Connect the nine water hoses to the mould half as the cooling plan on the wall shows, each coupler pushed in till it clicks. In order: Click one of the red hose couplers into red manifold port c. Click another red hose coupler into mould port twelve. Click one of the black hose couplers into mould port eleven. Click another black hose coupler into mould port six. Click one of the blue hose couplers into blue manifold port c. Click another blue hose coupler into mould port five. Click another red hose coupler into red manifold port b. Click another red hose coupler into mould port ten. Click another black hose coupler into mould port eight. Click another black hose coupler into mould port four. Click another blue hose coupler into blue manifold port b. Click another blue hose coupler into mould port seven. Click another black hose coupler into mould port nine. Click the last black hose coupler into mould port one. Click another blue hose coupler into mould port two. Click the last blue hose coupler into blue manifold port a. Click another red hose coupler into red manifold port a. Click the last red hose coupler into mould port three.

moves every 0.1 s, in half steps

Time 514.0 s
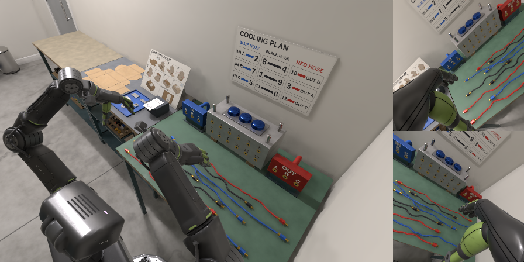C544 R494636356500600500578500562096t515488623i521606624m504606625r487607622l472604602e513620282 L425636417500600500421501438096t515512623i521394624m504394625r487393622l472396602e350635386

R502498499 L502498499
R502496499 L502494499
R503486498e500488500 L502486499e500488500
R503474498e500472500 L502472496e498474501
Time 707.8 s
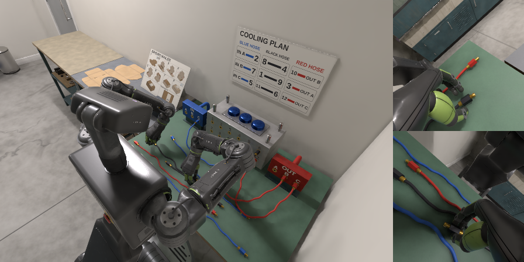C544 R500725404509600500442505418009t515535624i524560625m506559624r490542556l478542551e541642371 L445718464501599510581493558031t515476624i523430625m506430626r490460565l479461559e402637470

L509468499
L506480498
hold
hold
hold
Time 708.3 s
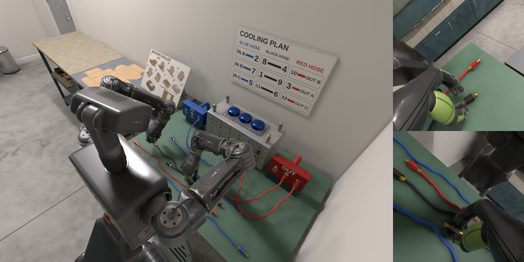C544 R500725404509600500442505418009t515535624i524560625m506559624r490542556l478542551e541642371 L446715464501599510581493558031t515476624i523430625m506430625r490460566l479461559e402635470

L497504492499508498500
L495510489499516498500
L495520489500514500500
L498528494502508499500
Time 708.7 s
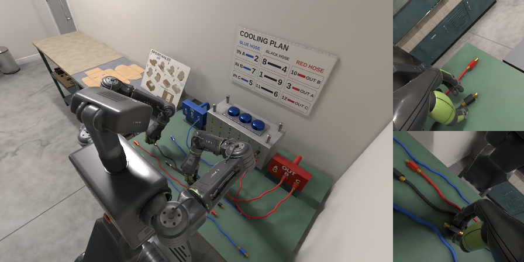C544 R500725404509600500442505418009t515535624i524560625m506559624r490542556l478542551e541642371 L445717463502599510585493551031t515476624i523430625m506430625r490460566l479461559e402636470

L499532496
L500530497
L500524497
L500516497
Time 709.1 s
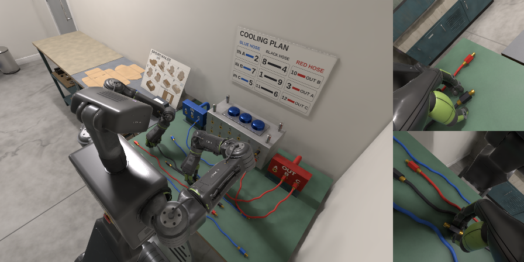C544 R500725404509600500442505418009t515535624i524560625m506559624r490542556l478542551e541642371 L446724463503599510586492550031t515476624i523430625m506430625r490460566l479461559e404639470

hold
L502506499
L502506499500500500500
hold
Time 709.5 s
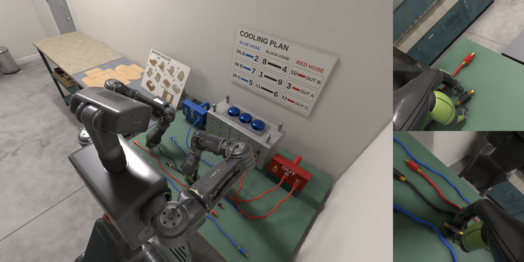C544 R500725404509600500442505418009t515535624i524560625m506559624r490542556l478542551e541642371 L445724463503599510586493550030t515476624i523431625m506431624r490460566l479461559e404640470

Lt500496500i500504500m500503501
L502504499
Lt500496500i500505500m500503501
Lt500496500i500505500m500504501
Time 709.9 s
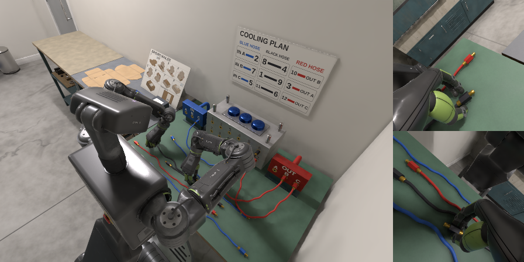C544 R500725404509600500442505418009t515535624i524560625m506559624r490542556l478542551e541642371 L445724463502600509586493550024t515473624i523434625m506433624r490460566l479461559e404640470

Lt500496500i500505500
Lt500496500i500505500m500504501
Lt500496500i500505500m500504501
Lt500501500i500501500m500504501
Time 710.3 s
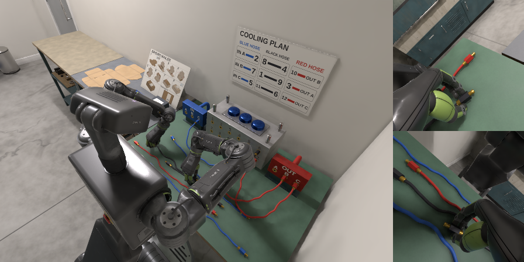C544 R500725404509600500442505418009t515535624i524560625m506559624r490542556l478542551e541642371 L445724463502600509586493550016t515469624i524438626m506438625r490460566l479461559e404640470

Lm500504501
Lm500505500
Lm500505500
Lm500505500
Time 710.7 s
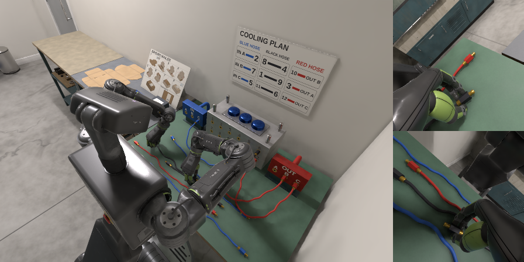C544 R500725404509600500442505418009t515535624i524560625m506559624r490542556l478542551e541642371 L445724463502600509586493550015t515471624i524438626m506443625r490460566l479461559e404640470

Lm500504500
Lt500494499i500503499m500501499
Lt501482495i499509497m499505497r500499498l500500498
Lt503472490i498514495m499510494r500500497
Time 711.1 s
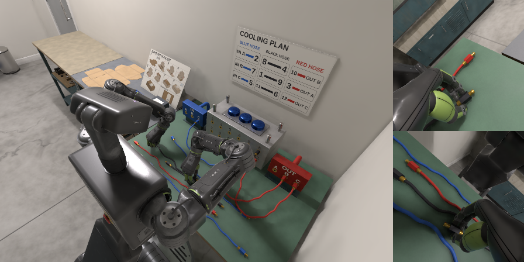C544 R500725404509600500442505418009t515535624i524560625m506559624r490542556l478542551e541642371 L445725463502600510586493550012t515469624i524439625m506445624r490460565l479461559e404640470

Lt503471488i498514495m499512493l501500497
Li497514495m499513494r500500497l501499497
Lr500500497
Li497515495l501499498
